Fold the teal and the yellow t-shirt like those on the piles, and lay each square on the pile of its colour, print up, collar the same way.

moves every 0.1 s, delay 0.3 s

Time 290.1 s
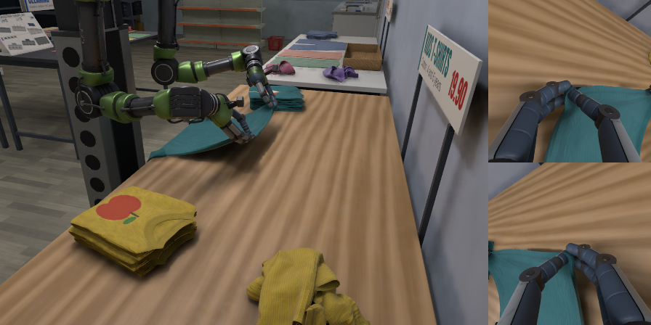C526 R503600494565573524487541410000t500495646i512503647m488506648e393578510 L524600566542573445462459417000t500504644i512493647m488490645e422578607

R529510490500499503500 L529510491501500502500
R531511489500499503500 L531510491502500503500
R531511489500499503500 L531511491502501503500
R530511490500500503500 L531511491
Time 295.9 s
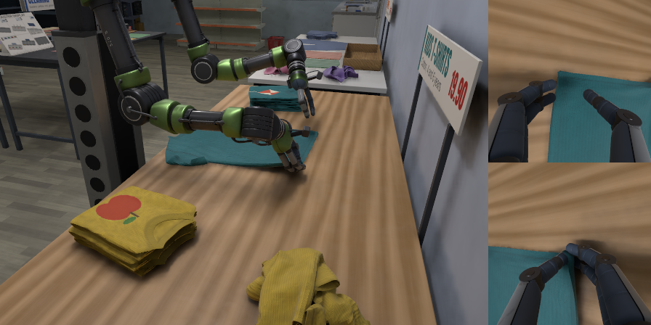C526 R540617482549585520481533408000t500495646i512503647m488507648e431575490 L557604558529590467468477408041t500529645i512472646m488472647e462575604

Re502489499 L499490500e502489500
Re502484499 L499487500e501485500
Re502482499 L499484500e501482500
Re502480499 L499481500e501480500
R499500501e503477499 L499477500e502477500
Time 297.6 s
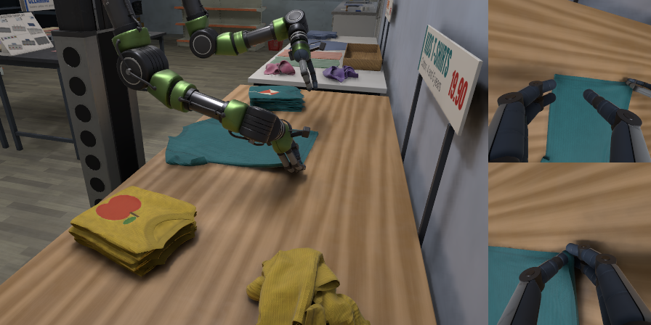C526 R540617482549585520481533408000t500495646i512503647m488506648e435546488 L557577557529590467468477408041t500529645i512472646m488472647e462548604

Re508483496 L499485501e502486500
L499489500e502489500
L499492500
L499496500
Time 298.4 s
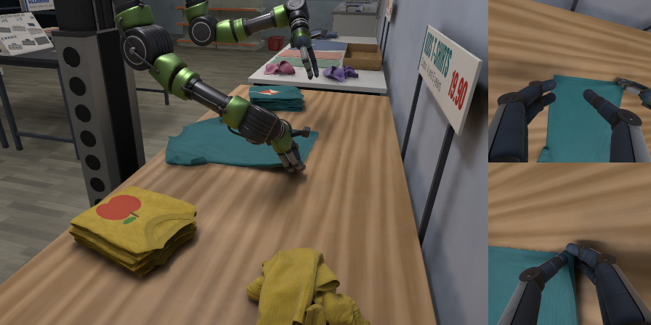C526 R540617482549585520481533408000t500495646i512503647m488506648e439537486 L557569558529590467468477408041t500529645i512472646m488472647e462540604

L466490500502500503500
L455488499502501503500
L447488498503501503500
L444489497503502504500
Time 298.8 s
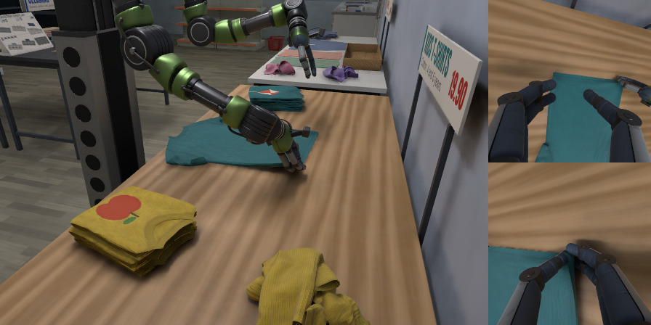C526 R540617482549585520481533408000t500495646i512503647m488506648e439537486 L552567558528591468469477408041t500529645i512472646m488472647e458541604

L443491496503502504500
L443493494503502504500
L443495493503502504500
L443497492503502504500
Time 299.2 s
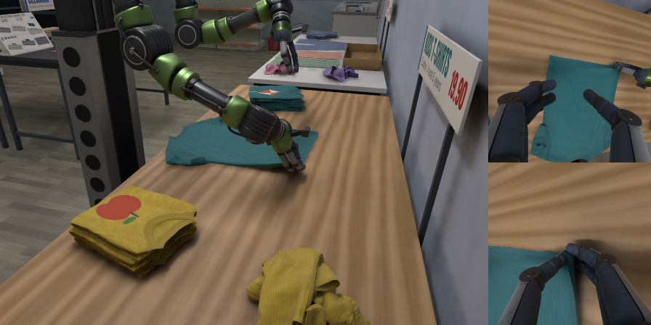C526 R540617482549585520481533408000t500495646i512503647m488506648e439537486 L535564556524592471468479408041t500529645i512472646m488472647e446543606

L443499491503502504500
L443501489503502504500
L444503488503503504500
L444504486503503504500
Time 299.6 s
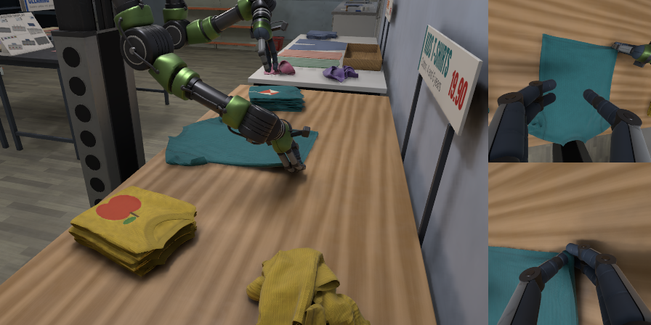C526 R540617482549585520481533408000t500495646i512503647m488506648e439537486 L516563554520594474467481408041t500529645i512472646m488472647e433544608

L445506485503503503500
L447507484503503503500
L455507486502502503500
L464505489501502503500
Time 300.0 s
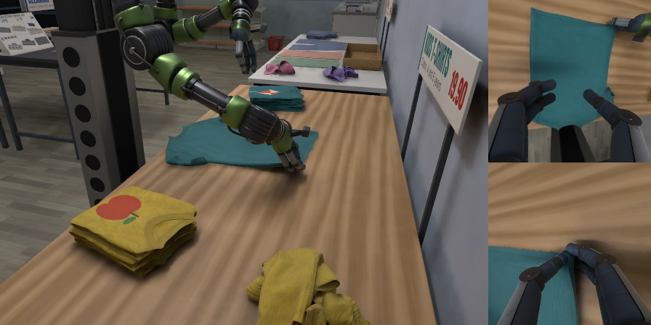C526 R540617482549585520481533408000t500495646i512503647m488506648e439537486 L498564549515596477465483408041t500529645i512472646m488472647e423543614

L478503493501501502500
hold
L496500499
hold
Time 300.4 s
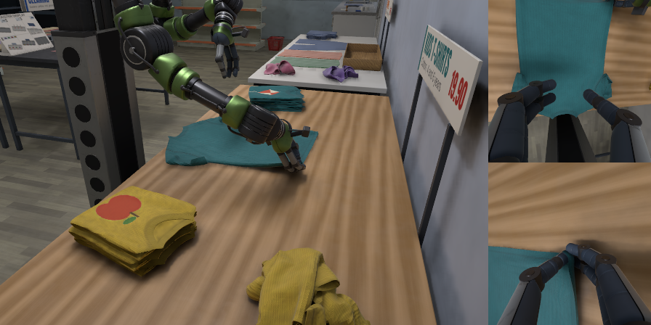C526 R540617482549585520481533408000t500495646i512503647m488506648e439537486 L485566545512597479464484408041t500529645i512472646m488472647e418541620

hold
R499499500500500501500 L494504496t500497500i500503500m500503500
R499499501501500503500 L490509490501500500500t500494499i500504500m500505499
R500499500502499504500 L483516482503499500500t500497500i500502500m500503500
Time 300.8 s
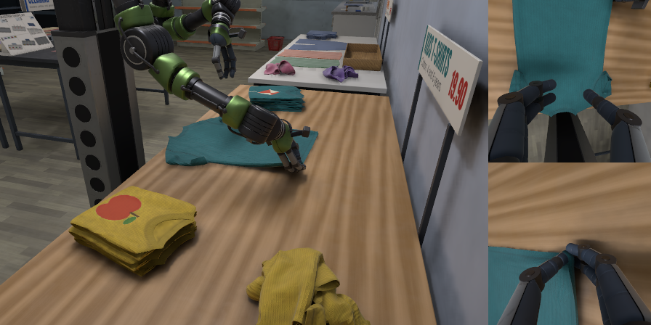C526 R540617482549585520481533408000t500495646i512503647m488506648e439537486 L484566545512597479464485408041t500529645i512472646m488472647e418541621

R500498500503499506500 L478521476503499501500t500493498i500505499m500506499
R500499500503498507500 L474525471504499501500t500501500i500500501m500500501
R500499500503498508500 L473526470503499501500t500502501i500500501
R500498500503498507500 L472527469503499501500m500498500
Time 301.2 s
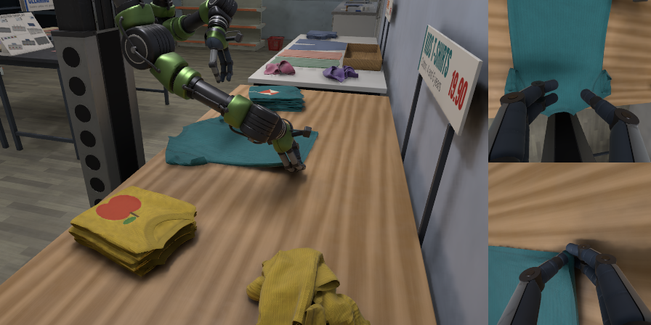C526 R540617482546586522481534408000t500495646i512503647m488507648e441536485 L480571540511598482464487408032t500524645i512475646m488476646e419541623

R500498501503498507500 L473527469503499501500
R500498501503499507500 L473527469504499501500
R500499500503499507500 L474526468504499500500m500499500
R500499500503499506500 L475526468505499500500
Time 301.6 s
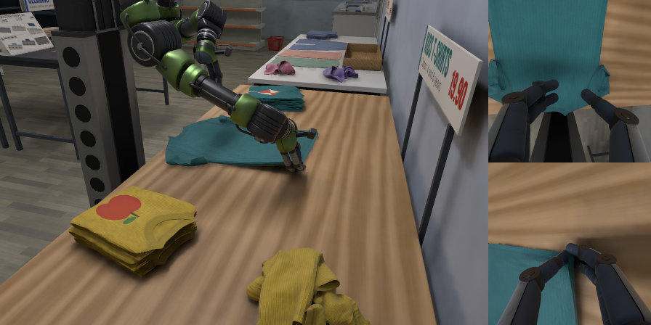C526 R540617482538589526480535409000t500495646i512503647m488506648e446533483 L472580530510598486466490407034t500526646i512475647m488476646e424542625

R500499500502499505500 L476526467506499500500
R500499500502499504500 L477527466507499500500
R499499501501499503500 L477527466508498500500
L478527465510498500500
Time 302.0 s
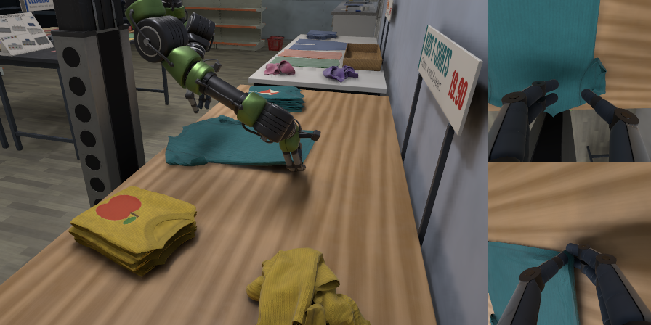C526 R540617482531590529478537410000t500495646i512503647m488506648e451530481 L464588519510599492467496406034t500526646i512475647m488475646e431543619

R499499501 L479527466511498500500
L480528466512499500500
L481530467512499500500
L484534471511499500500
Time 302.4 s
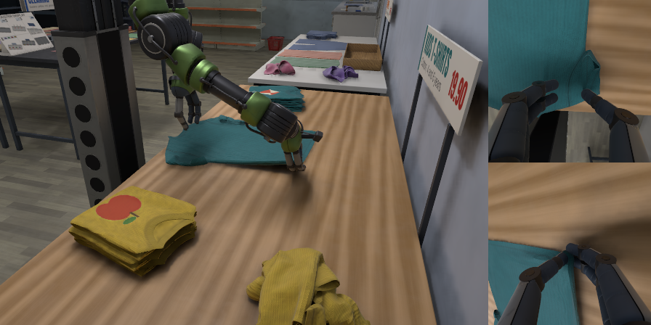C526 R540617482529591530478537410000t500495646i512503647m488506648e452529480 L457598508510599503469507405034t500526646i512475647m488475646e436544606

R499499501500500499500 L488537476509499499500
L492534486
L496528494502499500500
L498518500
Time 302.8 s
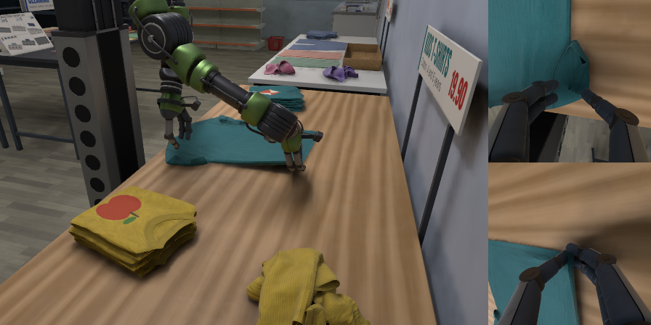C526 R540617482529591530478537410000t500495646i512503647m488506648e453529480 L452609498511598517470519407034t500526646i512475647m488475646e438542590

hold
hold
hold
hold
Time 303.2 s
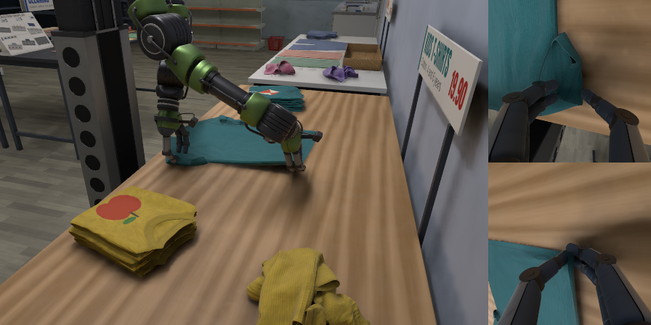C526 R540617482529591530478537410000t500495646i512503647m488506648e452529480 L451616496510598519471521407034t500526646i512475647m488475646e439541586

hold
hold
R499498502
hold
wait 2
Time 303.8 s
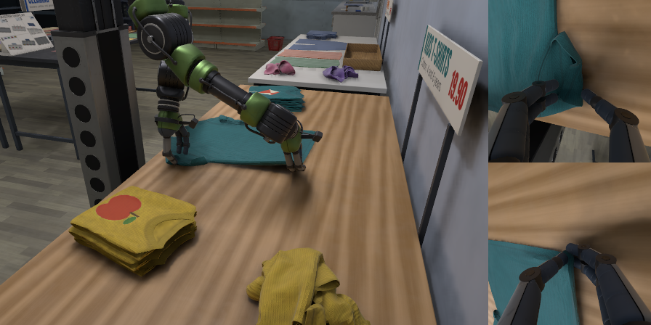C526 R540617482529591530478537410000t500495646i512503647m488506648e452529480 L451616496510598519471521407034t500526646i512475647m488475646e439541586

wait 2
L499502498
L498505497
L498508496
L498510498
L499507499
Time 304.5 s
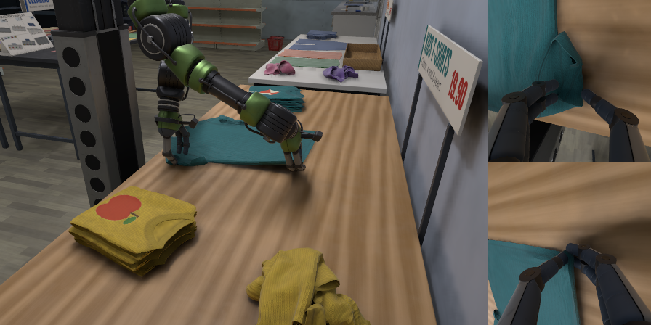C526 R540617482529591530478537410000t500495646i512503647m488506648e452529480 L451617496510598519471521407034t500526646i512475647m488475646e439541585

hold
hold
hold
L500503502t500500501i500503499m500501500
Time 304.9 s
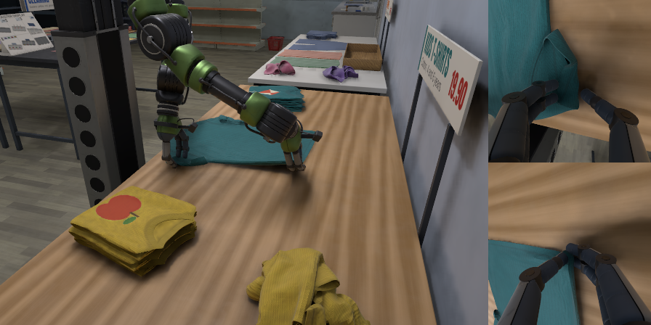C526 R540617482529591530478537410000t500495646i512503647m488506648e452529480 L450619494510598518471521407032t500524645i512475647m488475646e439541584

Lt500496500i500506499m500504500
L500503504
L501503507t500496500i500504500m500504500
L502503508t500496500i500504500m500504500
L502503509i500504500m500504500
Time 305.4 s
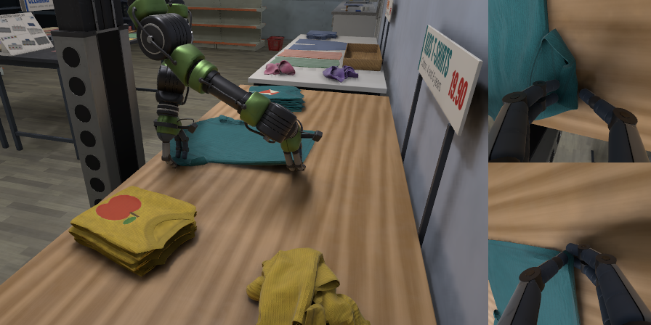C526 R540617482529591530478537410000t500495646i512503647m488506648e452529480 L450619494510598518471520407027t500522645i512479646m488477646e439541584

L501502508t500497501i500504500m500504500
L501502508t500497501i500504500m500504500
L501502508t500497501i500504500m500504500
L501502509t500496500i500504500m500504500
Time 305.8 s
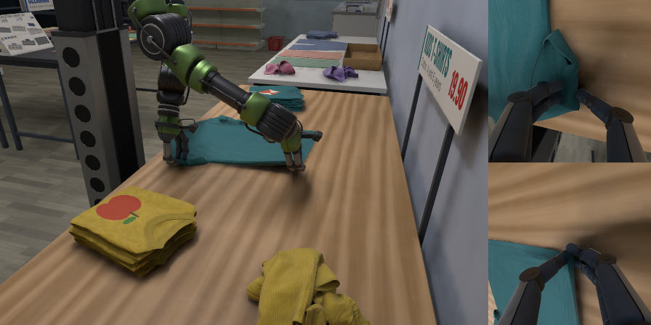C526 R540617482529591530478537410000t500495646i512503647m488506648e452529480 L451620495510598518471520407018t500517644i512483646m488482646e439541585

L501502509t500496500i500504500m500504500
L501501508t500496500i500504500m500504500
L501501506t500497500i500504500m500504500
Lt500497500i500504500m500504500
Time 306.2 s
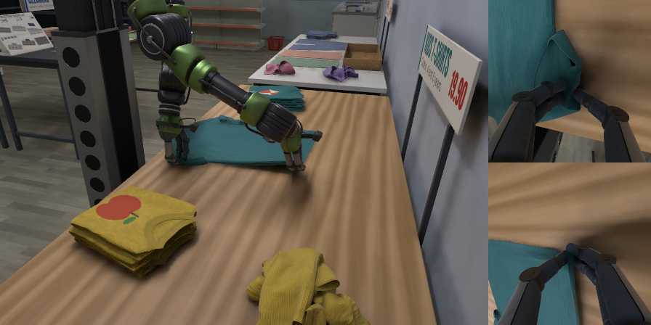C526 R540617482529591531478537410000t500495646i512503647m488506648e452529480 L451620497510598518471520407009t500513645i512488646m488486646e439542587

Lt500496500i500504500m500504500
Li500505500m500504500
Lt500496500i500505500m500505500
Lt500499500i500506500m500506500
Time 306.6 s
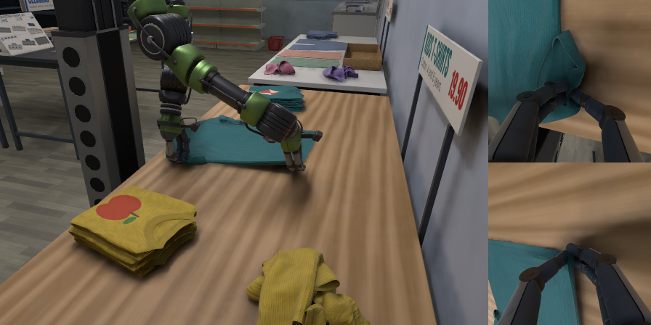C526 R540617482529591530478537410000t500495646i512503647m488506648e452529480 L452620498510598519471521407001t500509645i512492647m488491647e439542588

Li500507499m500507499
Lt500493497i500507497m500507497
Lt500480490i500516491m500516492
Lt500469481i500525485m500524486
Lt500466477i500528483m500527484
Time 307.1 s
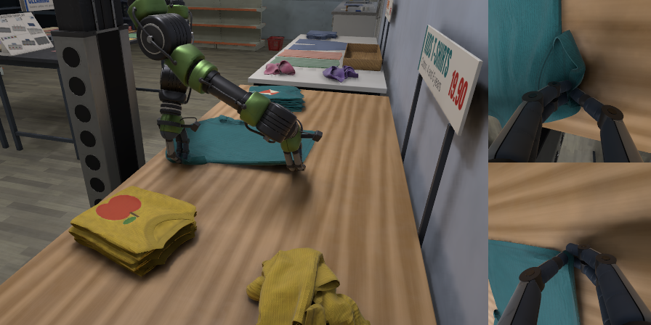C526 R540617482529591530478537410000t500495646i512503647m488506648e452529480 L452620499510598519471521407000t500510646i512495648m488493648e439542588

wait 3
R500496502497501500500 L499495502498500500500
R500492503494501500500 L500489504495500501500
R500487506490501501500 L501480508491501501500
R501483508488502502500 L502473512489501502500
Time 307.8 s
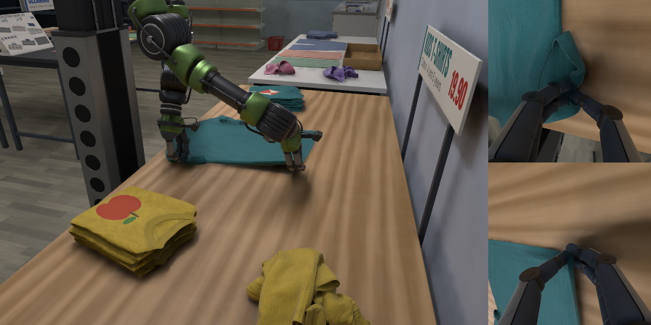C526 R540617482529591530478537410000t500495646i512503647m488506648e451530481 L452620499510598518471521407000t500507645i512495647m488495646e439542588

R502481512486502502500 L504470517487501502500
R503482515486502502500 L506470521487500503500
R504484518486502502500 L507473524487500502500
R505486519487502502500 L508476527488500502500
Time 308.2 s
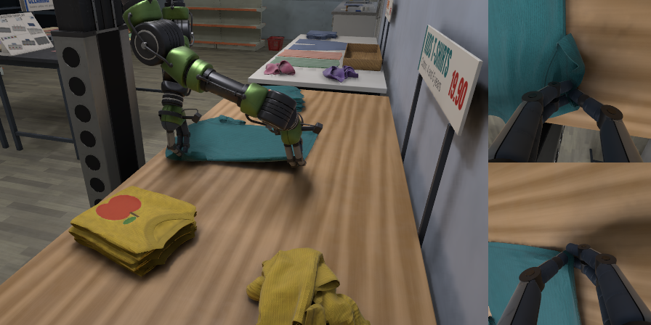C526 R541612484528594518476525406000t500495646i512503647m488506648e445534486 L452612501508599508470510405000t500507645i512496647m488495646e437543598

R506487520487502502500 L508480530488501502500
R505490522487502501500 L508483531488501502500
R505492523487502501500 L509486533488501502500m500525485
R505494524487502501500 L509489534488500502500
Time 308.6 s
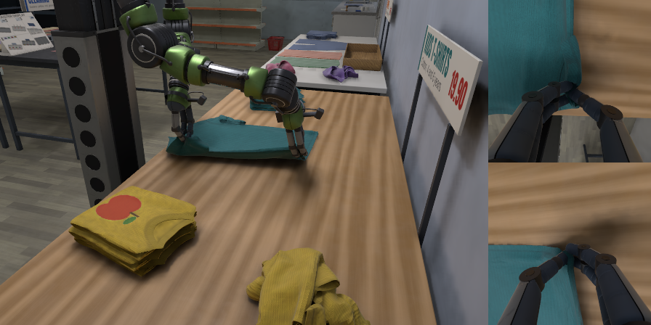C526 R542608489526596503473510404000t500495646i512503647m488506648e441537492 L455604509506600493469495405000t500507645i512496647m488495646e434544613

R506496524487502502500 L510492535489500502500
R506498524487501502500 L509495535489500502500
R507500524488501502500 L509499535489500502500
R506502524488501501500 L509502535488500502500
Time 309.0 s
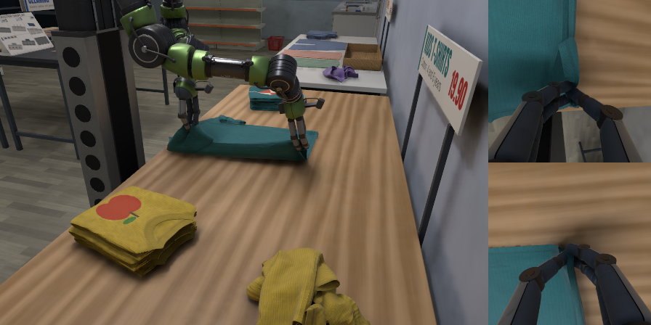C526 R544606496524596488471495404000t500495646i512503647m488506648e441537497 L458600520503598480469482407000t500507645i512496647m488495646e428542627

R506503523487502501500 L510506535488500502500
R506505523487502501500 L510508534488500502500
R505508522486502502500 L509512533487501502500
R505511521486502502500 L508515531487501502500
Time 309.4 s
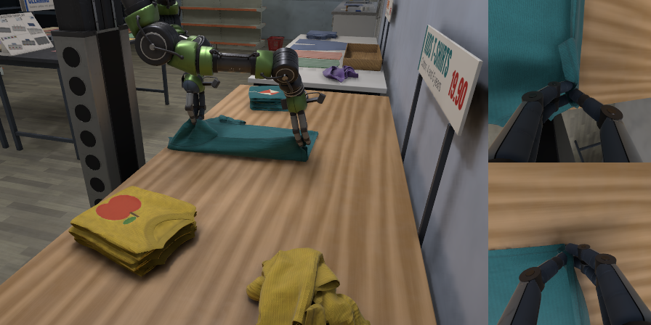C526 R546606504522594474470481406000t500495646i512503647m488506648e443536502 L461600531501594467469469410000t500507645i512496647m488495646e417538634

R505513519485502502500 L508520528486501502500
R504516518485502502500 L507523525486500502500
R504518515484502502500 L506527521485500503500
R502519512484502501500 L504528517485500503500
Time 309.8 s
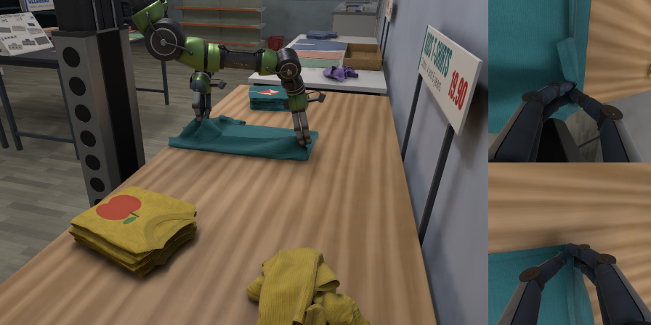C526 R548610510519589459469466411000t500495646i512503647m488506648e448534507 L464605541498589454470455416000t500507645i512496647m488495646e405536631

R501516508486502501500 L503525511487501502500
R500513505489501501500 L501520506490501501500
L500512502494500501500
hold
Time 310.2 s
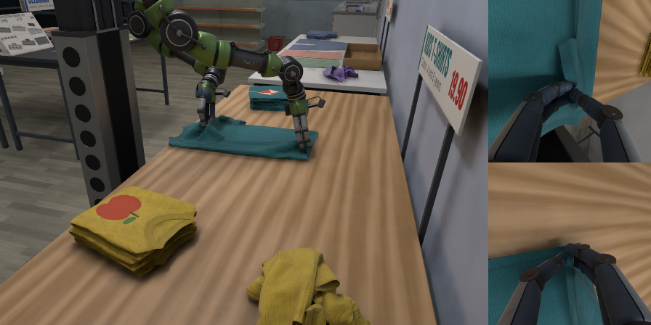C526 R549616514517580443467450420000t500495646i512503647m488506648e457528514 L466614547495579439471441425000t500507645i512496647m488495646e403537620

hold
hold
hold
hold
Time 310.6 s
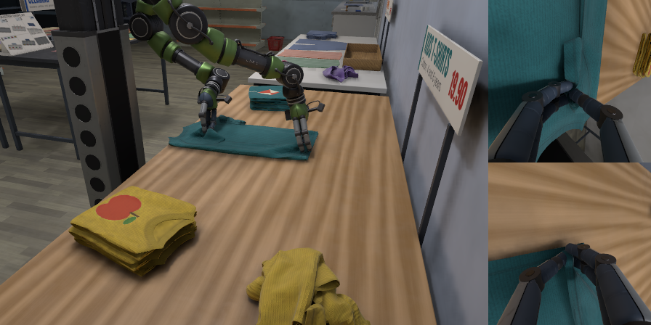C526 R549617515516577439468445423000t500495646i512503647m488506648e460525516 L466617548494576435472436428000t500507645i512496647m488495646e405538617

R499500499 L500500500
R499500498 L500500499
hold
hold
hold
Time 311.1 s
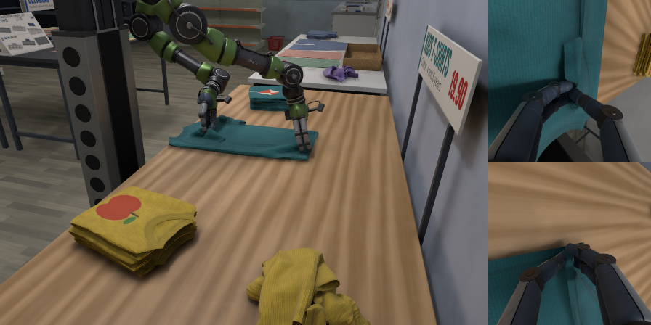C526 R549618514516577439468445423000t500495646i512503647m488506648e460525516 L466617548494576435472436428000t500507645i512496647m488495646e405538617

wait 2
Lt500468478
R499499501t500528480i500479487m500475485 L500499501502500499500t500473482i500522486m500520488
R499498502t500509492i500497495m500493494 L500498503503500498500t500491493i500505495m500504496
R500496502t500486499i500516499m500513498 L500496504505500498500t500511500i500486499m500486500
R500493502t500479501i500522501m500519500 L500494505506500498500t500518501i500481500m500481501
R500491502t500477502i500523502m500521501 L501491505506500498500t500521502i500479501m500480501
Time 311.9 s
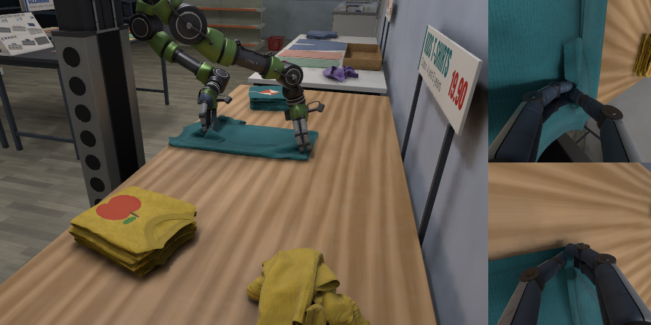C526 R549618514516577439468445423000t500495645i512502646m488506647e460525516 L467617548495577436472437428000t500507645i512495647m488495646e405538617

R499489503t500488501i500513501m500511501 L500489505506499498500t500511501i500489501m500490501
R500486504501500499500t500497500i500504500 L501485504507499497500t500503500i500496500m500497500
R501481506504499499500 L501481503508499496500
R501473507508499498500m500499500 L505473503512499494500i500501500
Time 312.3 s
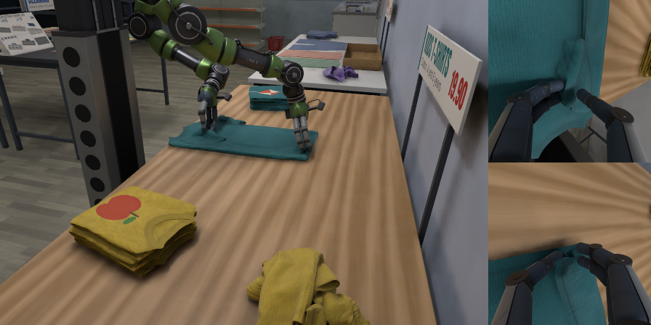C526 R550616515516577439468445423033t500474646i512524647m488524647e459526516 L467615549496580441470443424031t500525645i512477646m488477646e402537618

R500466506513498497500 L509467504514498493500
R494465502517497496500 L516466506515497493500
R487467497519497496500 L521470508513497494500
R478471492520497496500 L526476509511497495500
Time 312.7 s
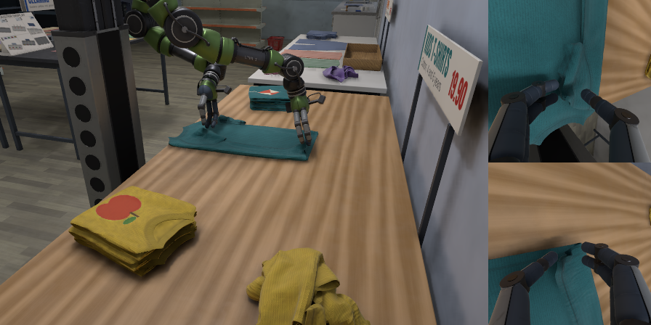C526 R550609517517580443467450420035t500473645i512526646m488525647e454530514 L468608551501586450469452418033t500526645i512476646m488475646e398535623

R471474489521497496500 L529479510509498496500
R464477487521497497500 L532482511508498496500
R459479487521497498500 L535484512507498497500
R454481487521497498500 L538486513506498497500
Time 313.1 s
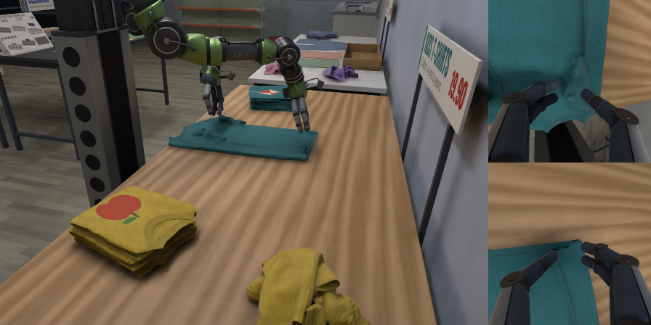C526 R546599517523590462469470410035t500473645i512526646m488525647e441537507 L476599554508592463469467411033t500526645i512476646m488475646e399535623

R449482488520497499500 L542487514506498498500
R445485491519498500500 L547489514505498498500
R442488495516498501500 L551491514504498498500
R442494504513498502500 L554495514
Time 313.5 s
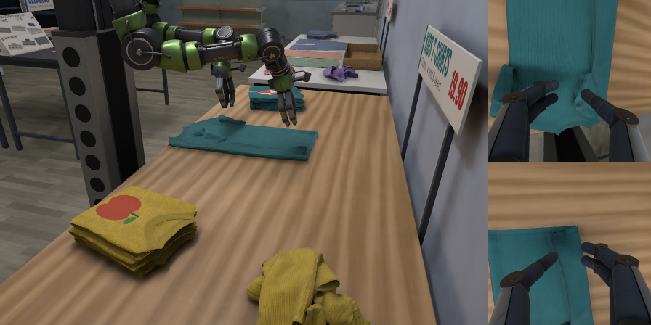C526 R533592513526595485471493404035t500473645i512526646m488525647e425542502 L487594558512595470470475408033t500526645i512476646m488475646e406539617

R443498512509498502500 L555497514
R445500521506498503500 L555499513500500500500
R447501528505498503500 L554500512
R450502534504498504500 L552500510499500500500
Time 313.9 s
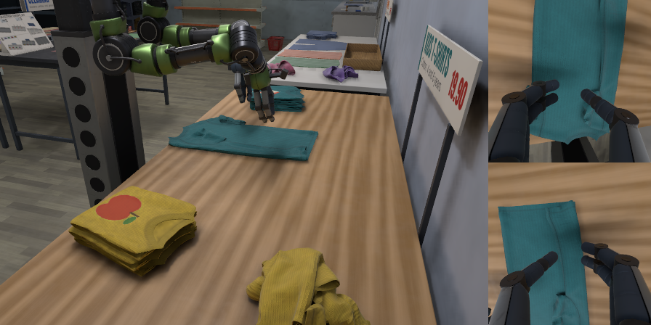C526 R515589513526597503474510404035t500473645i512526646m488525647e408544501 L504592563514596474471479407033t500526645i512476646m488475646e419542611

R452503537503498503500 L551500509499500500500
R456504541503498503500 L550500508499500500500
R459504544503498503500 L550501507499500500500
R466505548502498503500 L548502505499500500500
